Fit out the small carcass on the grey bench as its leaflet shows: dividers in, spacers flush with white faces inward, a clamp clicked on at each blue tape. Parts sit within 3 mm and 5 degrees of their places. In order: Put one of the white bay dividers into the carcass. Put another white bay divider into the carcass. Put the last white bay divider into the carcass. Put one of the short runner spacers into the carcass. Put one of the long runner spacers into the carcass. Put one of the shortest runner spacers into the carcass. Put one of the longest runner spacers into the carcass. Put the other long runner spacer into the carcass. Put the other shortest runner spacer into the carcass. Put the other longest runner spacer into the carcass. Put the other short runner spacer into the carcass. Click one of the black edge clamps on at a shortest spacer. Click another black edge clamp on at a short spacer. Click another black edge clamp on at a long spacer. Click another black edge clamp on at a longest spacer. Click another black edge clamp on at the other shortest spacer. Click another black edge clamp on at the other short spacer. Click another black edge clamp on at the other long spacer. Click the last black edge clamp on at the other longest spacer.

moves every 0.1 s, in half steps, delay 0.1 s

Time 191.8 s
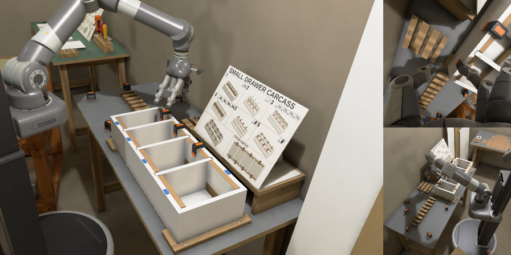C530 R492650591499600498450497413053t500460676i530624657m500537678r470625657e399553601

R468506603500478500500
R468506603500478500500
R470508604502478501500
R468510603502480501500
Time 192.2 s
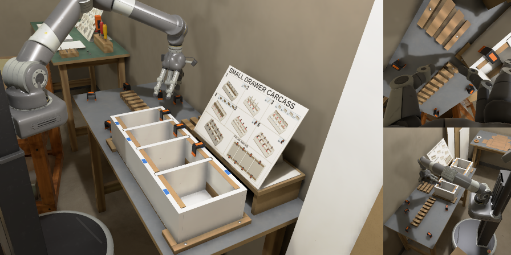C530 R485651615499600497466497406053t500460676i530624657m500537678r470625657e391555607

R468512603500480500500
R468514603500478500500
R470518604502478501500
R471520602502480501500
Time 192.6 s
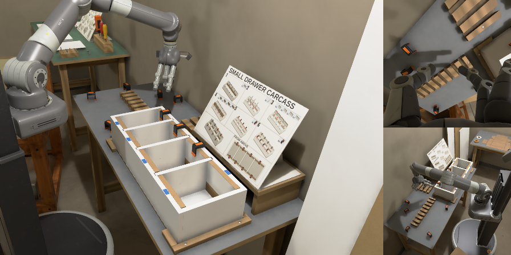C530 R478654638499600497481497402053t500460676i530624657m500537678r470625657e387559613

R469524601502480501500
R469528599502480499500
R472534598502480499500
R472540596502480501500
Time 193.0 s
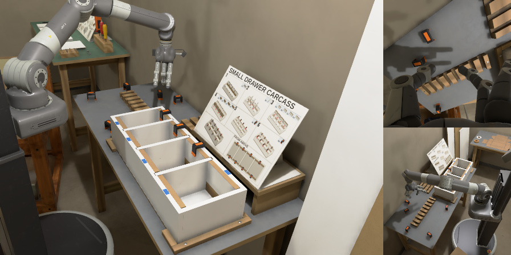C530 R471660661500600497497497400053t500460676i530624657m500537678r470625657e386567618

R473546594502482501500
R474552590502482499500
R477548577502484499500
R483540557502488501500
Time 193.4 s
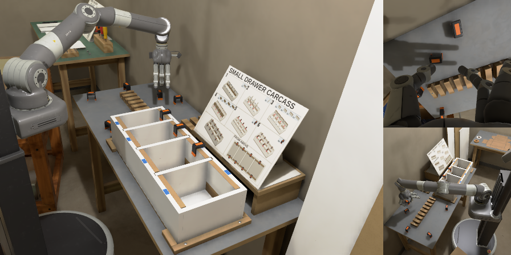C530 R464671682500600497512497401053t500460676i530624657m500537678r470625657e388580623

R491526535502494501500
R498512514502498499500
R499502504
hold
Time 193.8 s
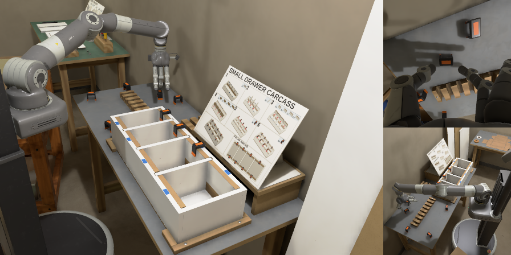C530 R463676688500600497516497401053t500460676i530624657m500537678r470625657e390588625

R502500501
hold
hold
hold
hold
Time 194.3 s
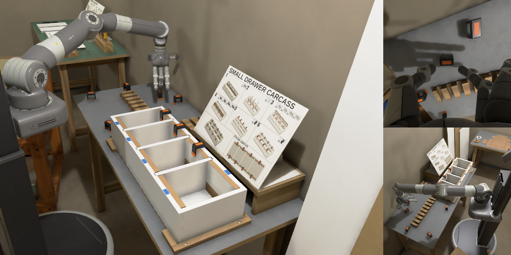C530 R463676688501600497516497401053t500460676i530624657m500537678r470625657e390588625

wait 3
R499518498500494500500
R497538497500490500500
R496548499500492500500
R498546501500494500500t500504500m500497500
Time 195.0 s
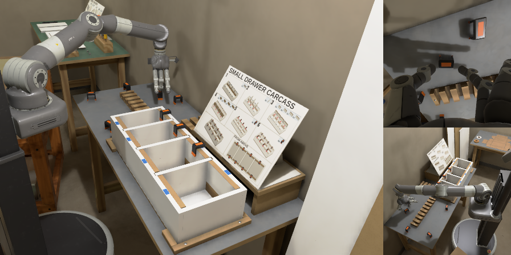C530 R462681688501600497521497402053t500460676i530624657m500537678r470625657e390589626

R498540499t500505500m500496500
R498534499502498501500m500496500
R500520500t500505500m500496500
R500508500t500505500m500496500
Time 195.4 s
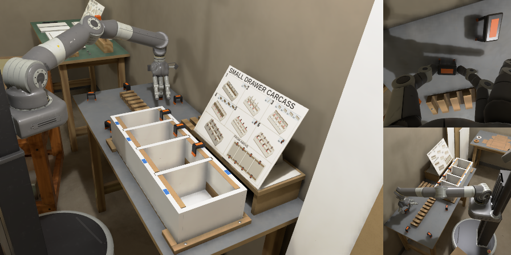C530 R462690688500600498523498403046t500465676i530624657m500533678r470625657e391593626

Rm500496500
R500502500t500499500m500501500
Rt500509498i500498501m500485496r500497503
Rt500520494i500495504m500469489r500494505
Rt500528489i500493506m500458482r500493506
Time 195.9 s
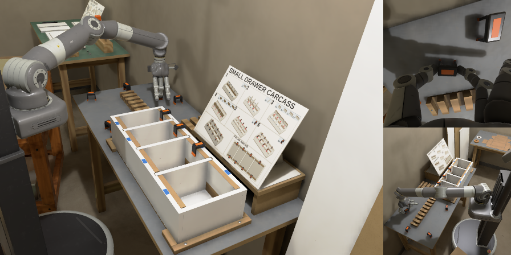C530 R462690688500600498523498403041t500467676i530624658m500531677r470624657e391593627

Ri500492506m500460482r500492506
R501496498t500529489i500492506m500459482r500492506
R501472498i500492506r500492506e491492502
R502444494i500492505r500492505e488474499
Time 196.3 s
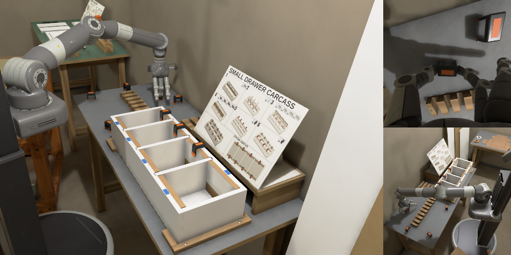C530 R462690688500600498523498403037t500469675i530614665m500529677r470615665e391593627

R509430473498506499500i500492505r500492505e489450489
R521430446498510499500i500492505r500492505e490438485
R527444422499514502500i500492505r500492505e489436480
R531458409499516502500e493442480
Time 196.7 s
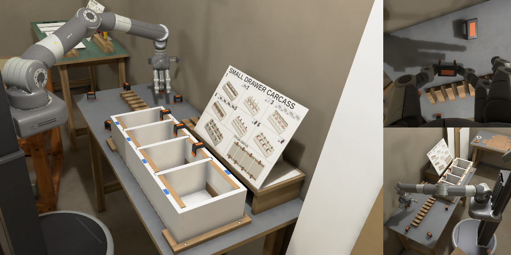C530 R464676682501600498519498402037t500469675i530605671m500529677r470605671e388583625

R534466404500516500500
R534468404498516499500
R534470404498516501500
R536472404498516501500
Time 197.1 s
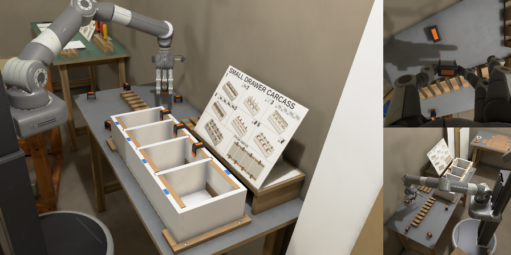C530 R471668661501600499507499400037t500469675i530599675m500529677r470600675e386570620

R537472402498518499500
R535472402498518499500
R532474403498516501500
R536474404498516501500
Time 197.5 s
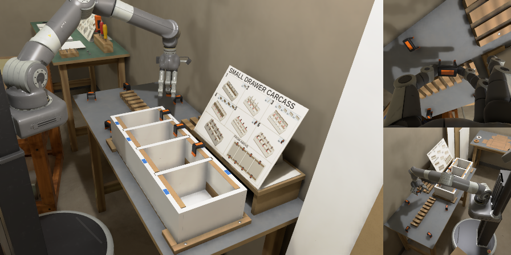C530 R479662639500600498493498400037t500469675i530599675m500529677r470600675e389562614

R536474404500518500500
R534472404500518500500
R533472401500516500500
R534474404498516499500e525488476
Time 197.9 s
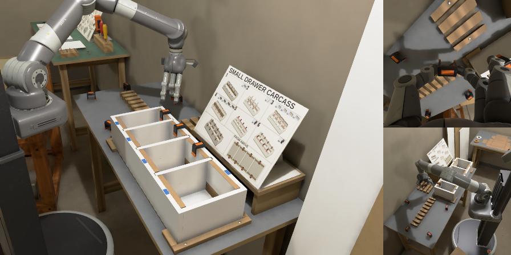C530 R486657620500600498482498402037t500469675i530599675m500529677r470600675e394556607

R534472404498516501500e527492476
R534472404499516502500
R537474402500518500500
R535474402498518499500
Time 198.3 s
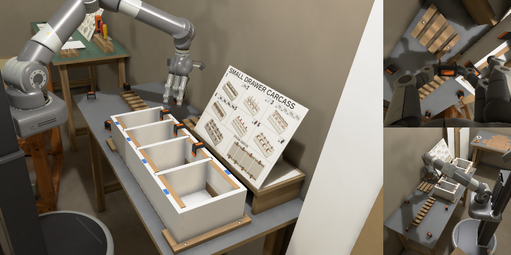C530 R495650596499600498468498405037t500469675i530599675m500529677r470600675e400553601

R534474404498516499500
R535476402500516500500
R535482402500518500500
R535484402500518500500
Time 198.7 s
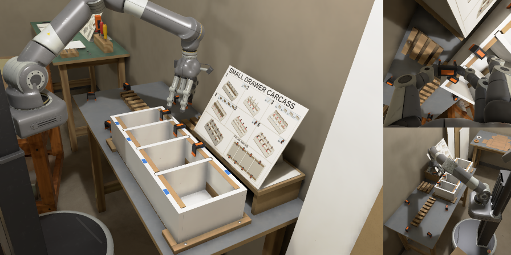C530 R502644574499600498456498410037t500469675i530599675m500529677r470600675e409552593

R535486402500516500500
R535490400500516500500
R535494400498518499500
R537496402499518498500
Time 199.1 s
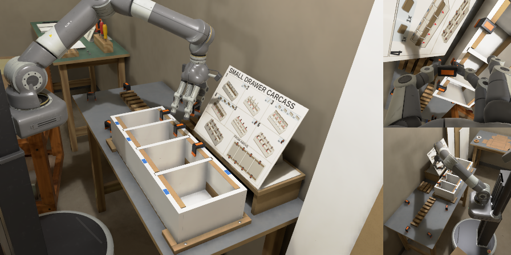C530 R510641551498600499444498417037t500469675i530599675m500529677r470600675e419554583

R535498402501518498500
R536502398500518500500
R535504400500518500500
R535508402501516498500
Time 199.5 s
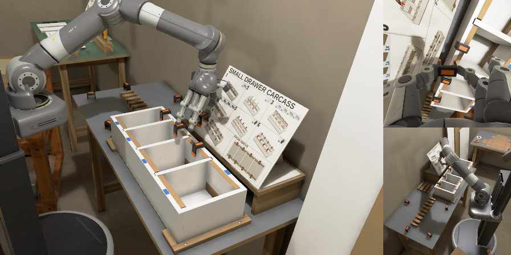C530 R518641529498600498433497426037t500469675i530599675m500529677r470600675e431560570

R535512402501516498500
R535516400499518498500
R535520402499518498500
R534524404501516498500
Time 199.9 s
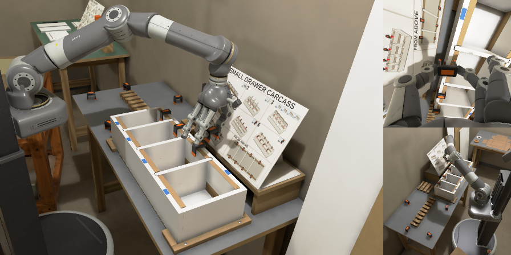C530 R526644507497600499424497435037t500469675i530599675m500529677r470600675e441568554

R534528404501516498500
R535530408501516498500
R528524427501512498500
R518518449501508496500
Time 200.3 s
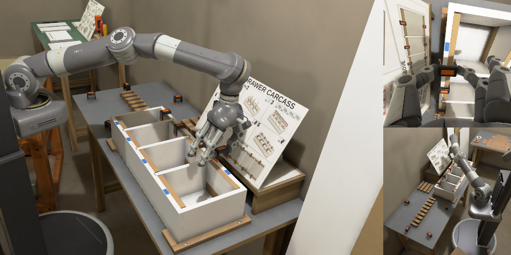C530 R534649485497600499416497446037t500469675i530599675m500530677r470600675e448582532

R511508476499504496500
R505502491499502498500
hold
hold
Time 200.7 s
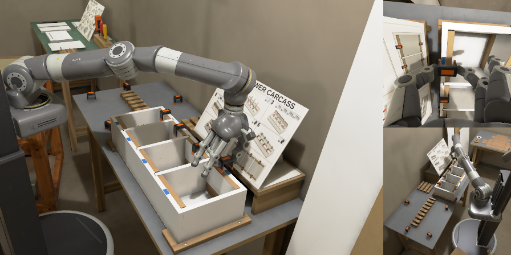C530 R537652478498600499414498449037t500469675i530599675m500530677r470600675e449588522

hold
hold
R500500500
hold
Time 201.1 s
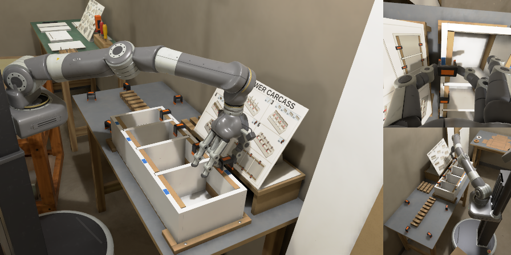C530 R537652478498600499414498449037t500469675i530599675m500530677r470600675e449588522

hold
hold
R498500499
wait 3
R500512500502500501500
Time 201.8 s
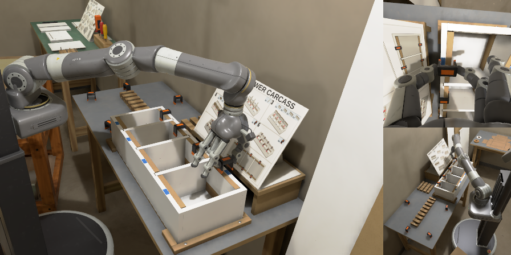C530 R536652478498600499414498449037t500469675i530599675m500530677r470600675e449588522

R500524500
R500526500
R499522502
R500524500
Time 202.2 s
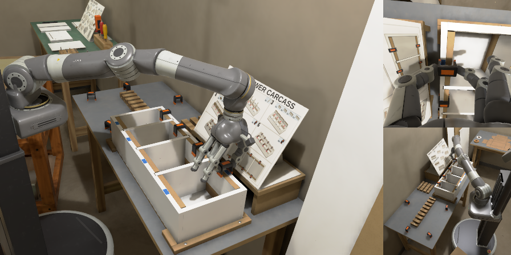C530 R536657478498600500414498449037t500469675i530599675m500529677r470600675e449590522

R499532498
R499534498
R496528499
R497520497
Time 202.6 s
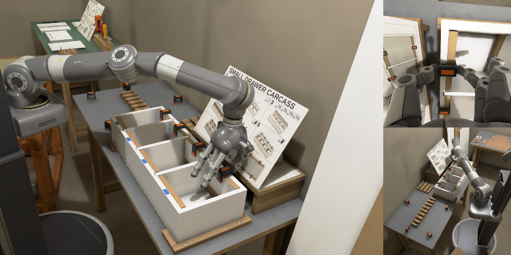C530 R537663478498600500414499449037t500469675i530599675m500529677r470600675e450592523

R499518498
R499524498
R497526497
R497524497
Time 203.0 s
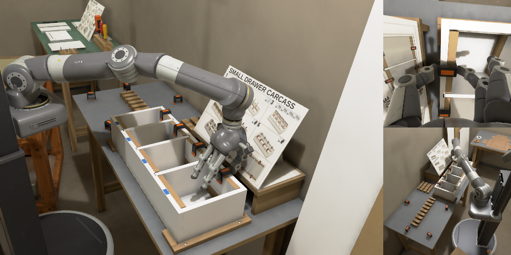C530 R537664478499600500414499449037t500469675i530599675m500529677r470600675e450592524

hold
R497516497
R497506497
R497502497
R497496497
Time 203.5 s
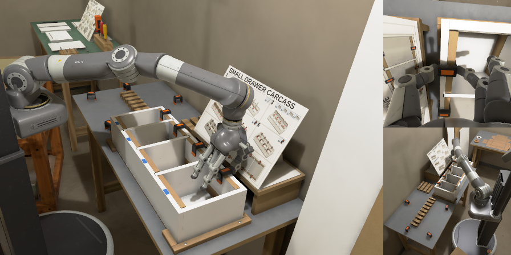C530 R537664478498600500414499449037t500469675i530599675m500529677r470600675e450592524

hold
hold
R497494497
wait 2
Rt500515496m500478493
Rt500501500m500499500
Rt500499500m500501500
Rt500498500m500503500
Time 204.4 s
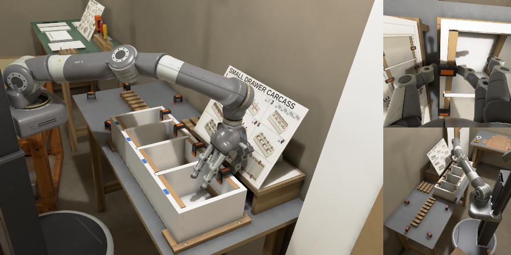C530 R537664478498600500414498449039t500468676i530599675m500529677r470600675e450592524

Rt500498499m500503499
Rt500496499i500507496m500505500r500507496
Rt500496500i500514491r500514491
R500498500t500496500i500515491m500504501r500514491
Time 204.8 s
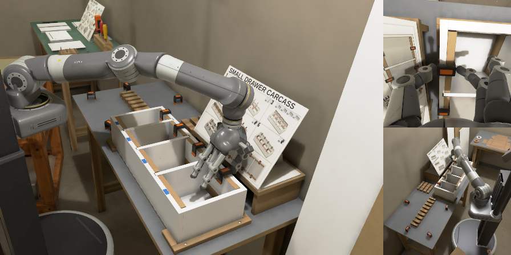C530 R536663478498600500414498449046t500464676i530600674m500533677r470601674e450592524

Rt500498501i500514490r500514490
Rt500499500i500513490r500513490
R499484502m500501500r500510492
R499458502i500506495m500501500
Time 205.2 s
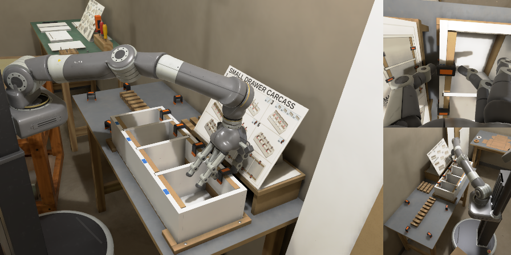C530 R536663478498600500414498449053t500460676i530618663m500536678r470618662e450592523

R491442510500496500500e496474515
R474448528500488500500r500501499
R463462546499482502500i500501499r500501499
R451478557499478502500
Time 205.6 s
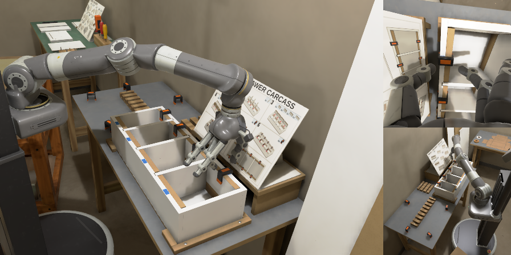C530 R534653480499600500416499446053t500461676i530624658m500537678r470624658e449584529

R446492562499476502500
R440498571499472502500r500502498
R433498579499468502500i500502498
R428500584499466502500
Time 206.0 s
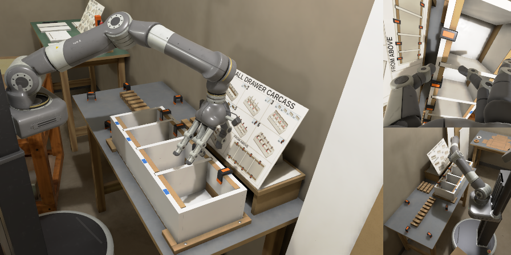C530 R522650494499600500428499431054t500460676i530623659m500537678r470623658e442569550

R427502586499464502500
R428504584499466504500
R428506584499466504500e434452561
R428506584499466502500i500503497
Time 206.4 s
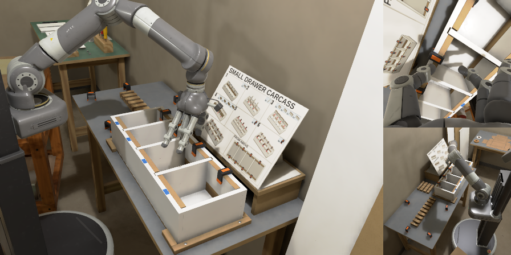C530 R506650513499600499448499414054t500460676i530623659m500537678r470623659e428554566

R428504584499466502500
R430502583499466502500
R430504585499466502500
R428506584499466502500
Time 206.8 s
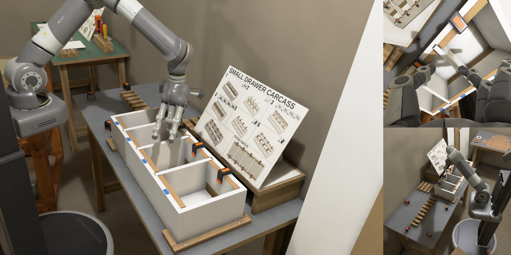C530 R491651531500600498473498404054t500460676i530622659m500537678r470623659e411542576

R428504584499466502500
R430504583499466502500
R430504583499466502500
R428504582499466502500
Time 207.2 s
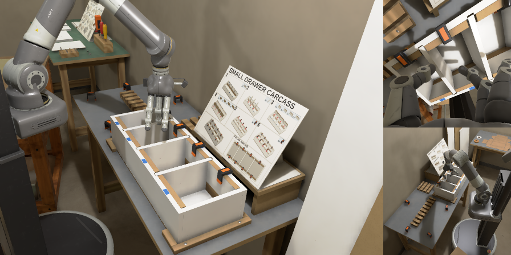C530 R475652550500600498499498400054t500460676i530622659m500537678r470623659e393533579

R428504582499466502500
R430504583499466502500
R430504583501466502500
R430504583501466502500
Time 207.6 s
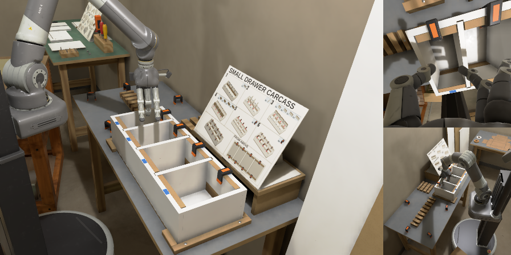C530 R459653569501600497526497403054t500460676i530622659m500537678r470623659e378527577

R430504583500466500500
R428504582500466500500e454488486
R428504582501466502500
R430504583501468502500
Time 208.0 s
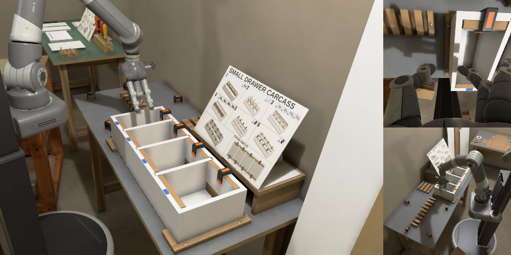C530 R443654587502600497551497414054t500460676i530622659m500537678r470623659e366523573

R431504581500468500500
R428506582500466500500
R428508582501466502500
R431512581501466502500
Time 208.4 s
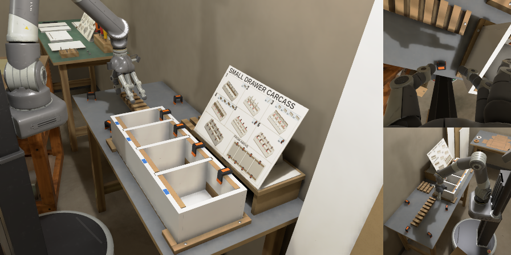C530 R427655606502600497571496430054t500460676i530622659m500537678r470623659e359522571

R431512581502466501500
R431514581502466501500
R431516581502466501500
R431518581502468501500
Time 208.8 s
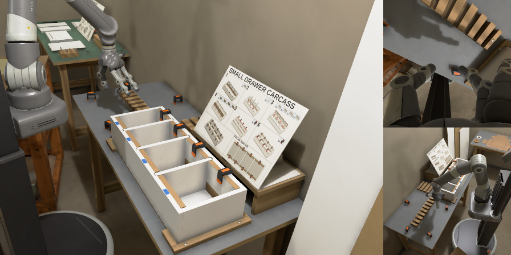C530 R411658624503600498587497451054t500460676i530622659m500537678r470623659e355523575

R431520581502468501500
R431522581502466501500e472524544
R433524581501468502500
R433528579502468501500
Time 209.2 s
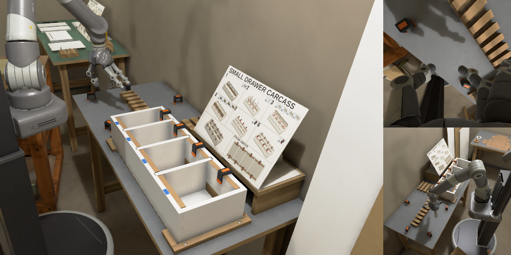C530 R396663642503600499597497475054t500460676i530622659m500537678r470623659e348528584

R434532577502468501500
R434536576502468501500
R436538576502468501500
R445534566502474501500
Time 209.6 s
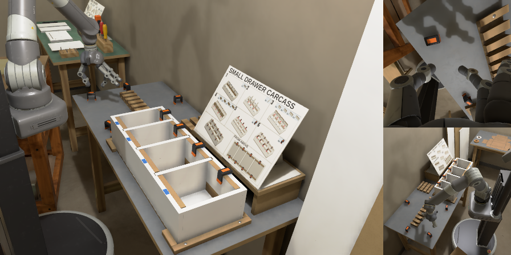C530 R380670660503600499600497500054t500460676i530622659m500537678r470623659e343535595

R460528547502482501500
R478518527502488501500
R493506512
R499500504502498501500
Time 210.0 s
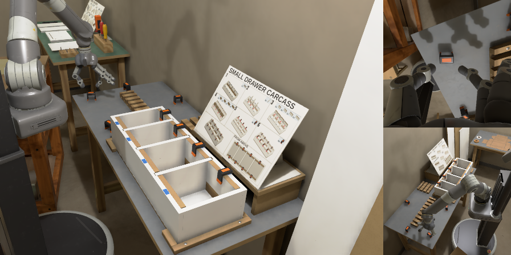C530 R371676671503600500599497516054t500460676i530622659m500537678r470623659e340542602

R500500500
hold
hold
hold
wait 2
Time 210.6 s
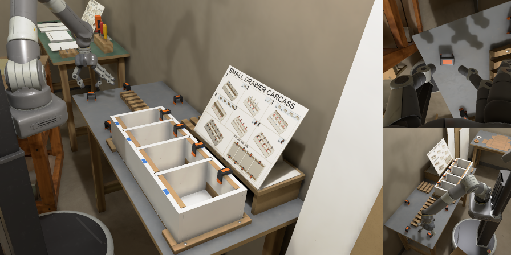C530 R370676672503600501598497517054t500460676i530622659m500537678r470623659e340542602

R502498501
hold
hold
R500504500
R502518501499496502500
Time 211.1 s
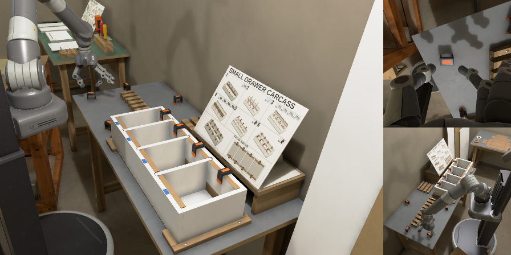C530 R371676672503600501598497517054t500460676i530622659m500537678r470623659e341542602

R502534501499492502500
R502544501500492500500
R500544500500494500500t500504500i500502498m500496500r500502498
R500540500t500505500m500495500
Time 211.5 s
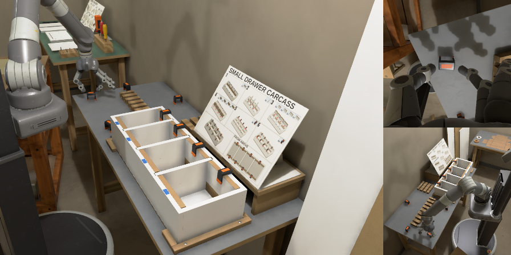C530 R371684672503600500597497522053t500461676i530622659m500537678r470623659e342545606

R502534499
R501520498t500505500i500503497m500495500
R500506500t500505500m500495500
R500502500t500505500m500495500
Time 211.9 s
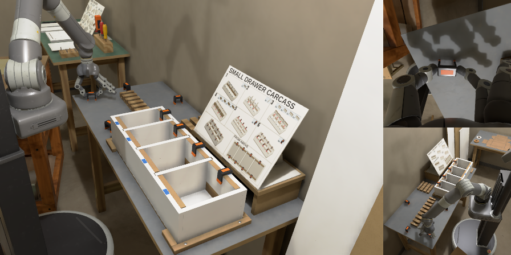C530 R371690672502600500597498523044t500465676i530621660m500532678r470622660e343549610

Rt500504499i500503497m500493498
Rt500514495i500500499m500477492r500499500
Rt500525491i500497503m500462484r500496504
Rt500528489i500494505m500459481r500493506
Rt500528490i500494505m500458481r500493505
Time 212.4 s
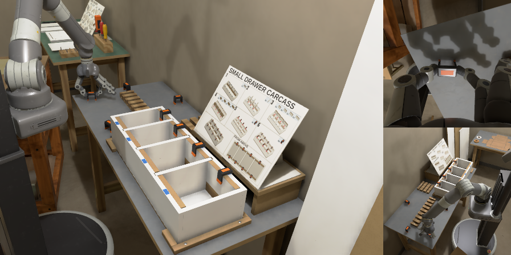C530 R371691672502600500597498523038t500468675i530618663m500529677r470618663e343549610

R500496500i500493505r500493505
R501474498i500494504r500493505
R502450494i500496503r500493505
R513434476500498500500i500495503
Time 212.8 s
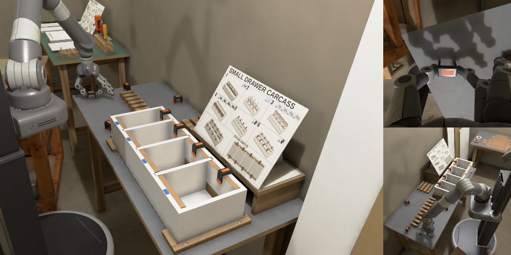C530 R371690672502600500597498523037t500469675i530611668m500529677r470611668e343548609

R525432455500496500500r500498501
R537444433500494500500i500498501r500501499
R545460419500494500500i500497501
R546468415498494499500i500497502r500498501
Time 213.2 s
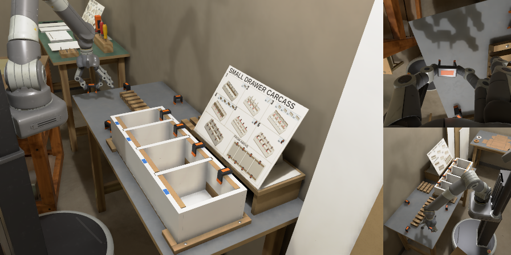C530 R376674662503600501597497526037t500469675i530605672m500529677r470606671e345536597

R544468414498494499500i500496502r500496502
R546466415498494499500i500496502
R546466415498496499500i500498501r500496502
R546468415498496499500i500497501r500496502
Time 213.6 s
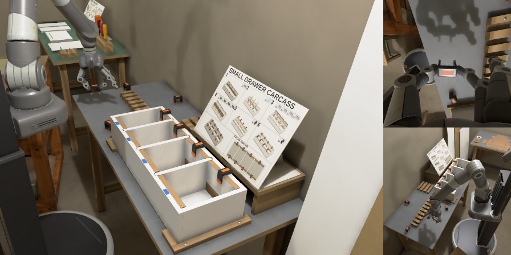C530 R386667643503600502595497530037t500469675i530601674m500529677r470603673e352526582

R546468415498494499500
R548470413496494499500r500496502
R548472413496494499500i500497501
R546472413498494499500
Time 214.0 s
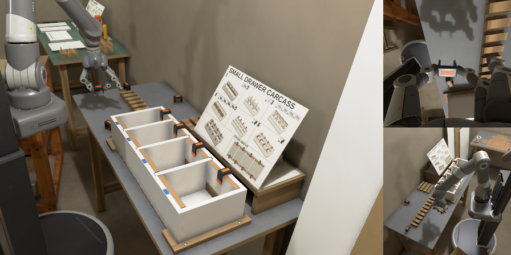C530 R396660624503600502594497534037t500469675i530598675m500529677r470600674e358520565

R546474413498494499500
R549478412498494499500i500498501r500498501
R548480413496494499500
R549484412496494499500
